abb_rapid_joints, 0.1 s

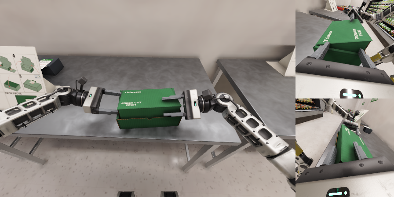R joints 17 39 -29 99 -60 62 -111, 399 -72 120, 2 99 -14, 86 5 50, 53. L joints 41 53 -61 85 -33 58 -99, 441 133 96, 3 -97 -23, -100 -3 0, 92. Torso joints 430. Base. Head 0 48. Camera 117 0 481, 67 0 -74, 0 -100 0
T_ROB_R: MoveAbsJ [16.8,39.2,-29.0,99.2,-59.8,61.7,-110.9], vmax, fine, tool0;
T_ROB_R: g_MoveTo 52.7;
T_ROB_L: MoveAbsJ [40.7,53.3,-60.9,85.3,-33.3,58.2,-98.9], vmax, fine, tool0;
T_ROB_L: g_MoveTo 91.7;
Set_torso [429.8];
Set_base [0.0,0.0,0.0];
Set_head [-0.1,48.1];

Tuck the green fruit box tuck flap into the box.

T_ROB_R: MoveAbsJ [18.4,40.2,-31.1,98.3,-59.1,61.8,-101.9], vmax, fine, tool0;
T_ROB_R: g_MoveTo 55.0;
T_ROB_L: MoveAbsJ [40.8,53.1,-61.6,85.0,-34.3,58.0,-98.7], vmax, fine, tool0;
T_ROB_L: g_MoveTo 91.6;
Set_base [0.0,0.1,0.0];
